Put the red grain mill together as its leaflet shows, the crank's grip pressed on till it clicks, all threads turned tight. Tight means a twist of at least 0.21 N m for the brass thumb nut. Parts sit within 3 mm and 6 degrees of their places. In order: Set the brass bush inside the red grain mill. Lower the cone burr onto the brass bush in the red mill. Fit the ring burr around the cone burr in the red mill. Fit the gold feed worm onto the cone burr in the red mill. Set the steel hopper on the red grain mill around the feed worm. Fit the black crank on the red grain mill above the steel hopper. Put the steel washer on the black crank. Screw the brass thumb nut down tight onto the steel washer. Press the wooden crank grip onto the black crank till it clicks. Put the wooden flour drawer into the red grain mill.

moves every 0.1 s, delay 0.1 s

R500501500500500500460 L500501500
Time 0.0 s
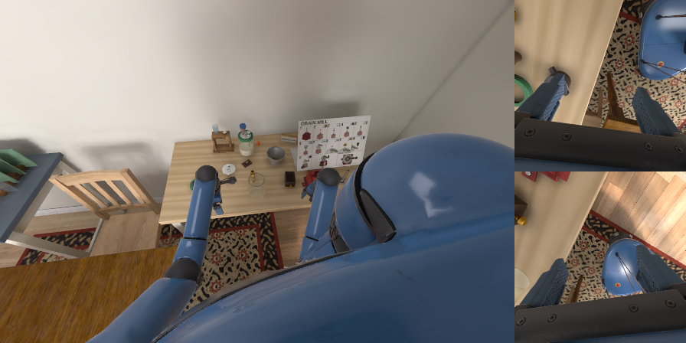C554 R565696345502600506573503432094e540661269 L455696346501600502525501403094e450648265

R506499502502501498460 L495500499502497498500
R516497505504502495460 L488498498504492494500
R528492508507504492500 L478496497507486490500
R541487511510506488460 L467493497510481486500
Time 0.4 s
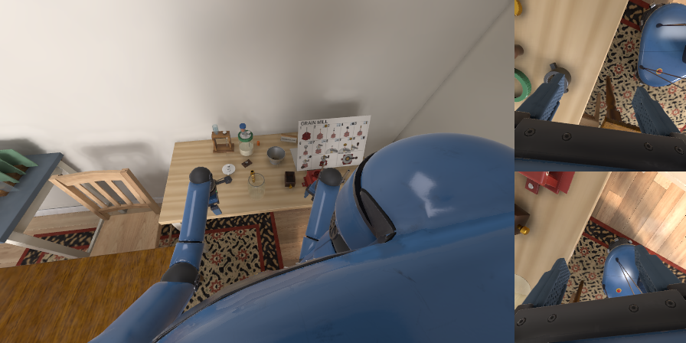C554 R569695347507599510572502430083e540661268 L452695345507600506533504406094e448649263

R549483513512506485462 L458491496513477484500
R554481513512507484500 L453489495514474483500
R556479512512507483500 L449487495515473483500
R557478512512506483500 L447486496515473484500
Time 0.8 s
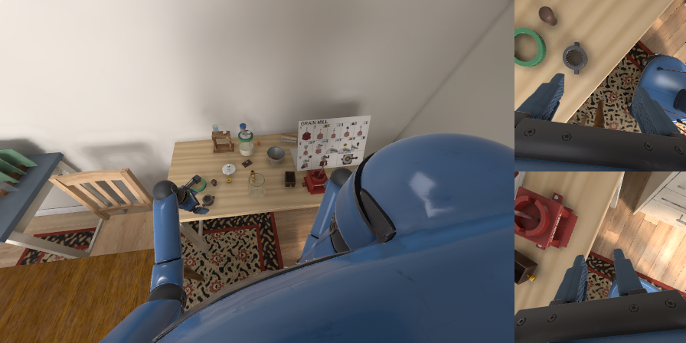C554 R591687352529592525564500423038e541661270 L433691343524592531566508425094e440654251

R557477512511506483500 L445486496515473485500
R557477511511506484500 L443485496515474487500
R554478510511505485500 L445485495514476489500
R550480509510505486500 L449486495513479492500
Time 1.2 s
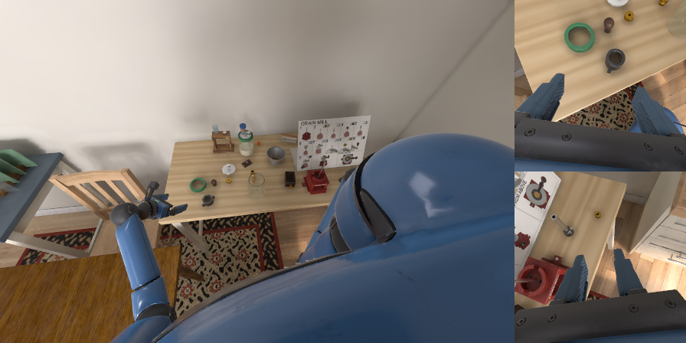C554 R616677357552578536557499418038e543661274 L408683341524576561591504459094e435657240

R541484507508504488500 L459489496510483494500
R529489506506503492500 L471493498507488496500
R517494504503501495500 L484497499504494498500
L494500500
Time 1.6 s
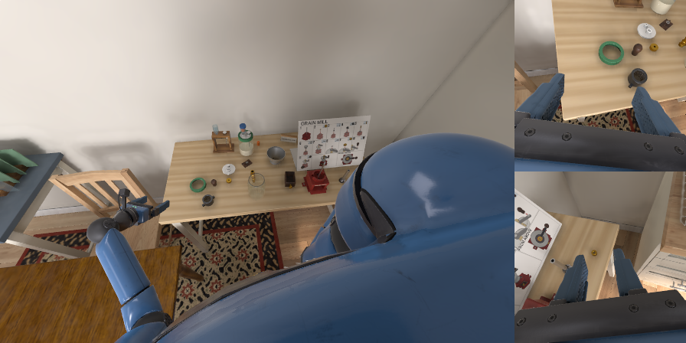C554 R631670360564565540553500415038e546660278 L392679340515565575598500481094e433658235

R501501500 L499501500
hold
hold
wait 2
R500503500 L501502500
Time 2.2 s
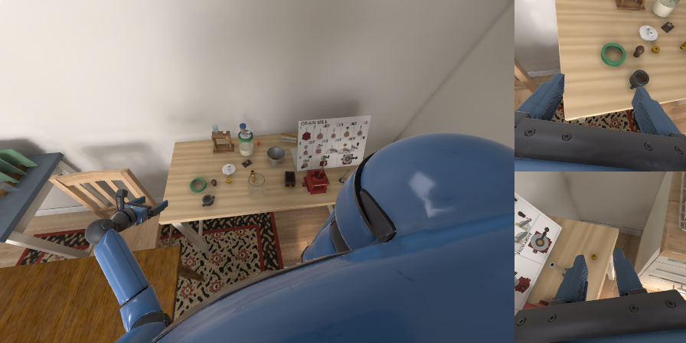C554 R632670360565564540553499415038e547660278 L391679340514564575598500481094e433658235

hold
hold
R500502501
R502510504
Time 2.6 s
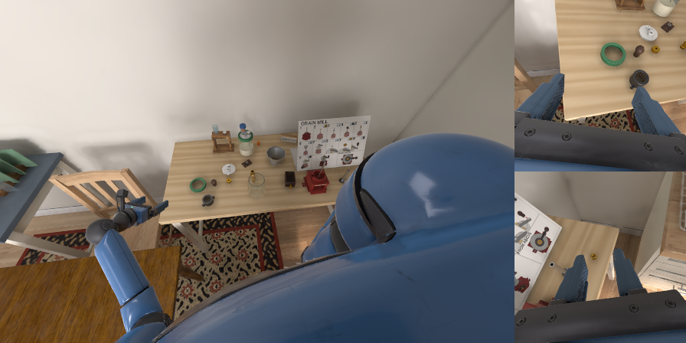C554 R632670360565564540553499415038e546660278 L392679340514564575598500481094e433658235

R506519508500499500500
R509530513500498500500
R510538517501497500500
R511542519501496500500
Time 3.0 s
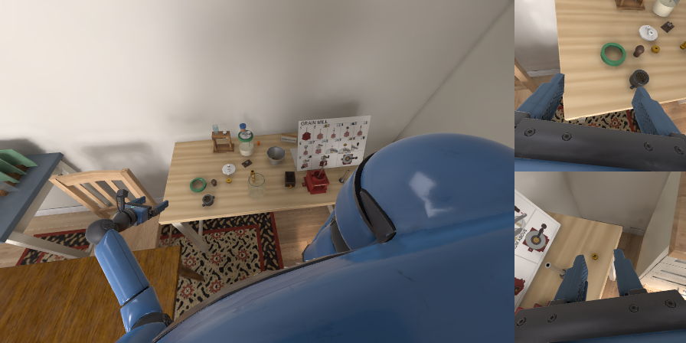C554 R635680365564564542555499416038e548660279 L392679340514564575598500481094e433658235

R511543519500496500500
R512543519500496500500
R512542519501496500500
R512540518501497500500
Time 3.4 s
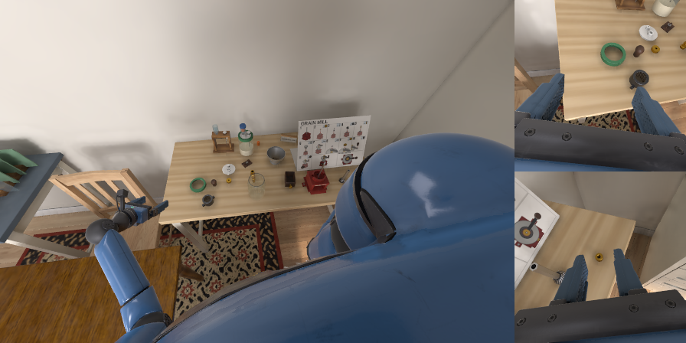C554 R640699373562564546560500420038e552659284 L392679340514564575598500481094e433658235

R512537517500497500500
R510529513
R507520508500498501500
R504511504
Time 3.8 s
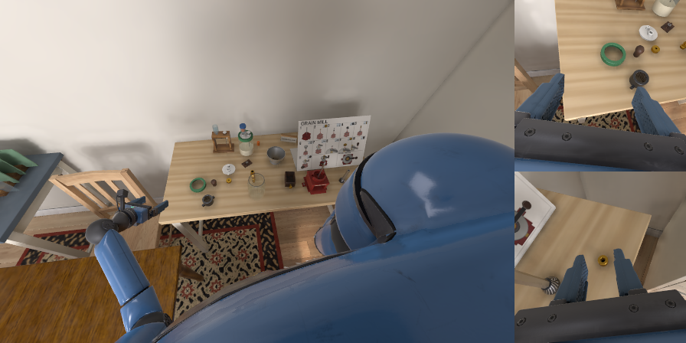C554 R645713380560564548563500422038e559657292 L392679340514564575598500481094e433658235

hold
hold
hold
R504510503
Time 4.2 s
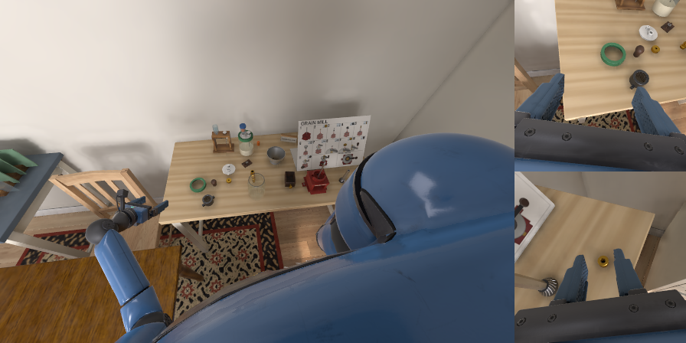C554 R645714380559564549563500423038e560656294 L392679340514564575598500481094e433658235

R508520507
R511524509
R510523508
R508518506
